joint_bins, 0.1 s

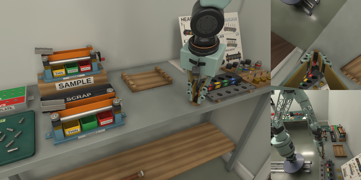R joints 17 40 123 -68 13 109, 682 -272 40, 14 -27 -95, 87 50 -1, 19. Torso joints 147. Base. Camera 235 219 472, 75 -36 -56, -42 -91 3

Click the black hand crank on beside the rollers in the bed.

128 126 128 134 129 122 15 128 128 128 128
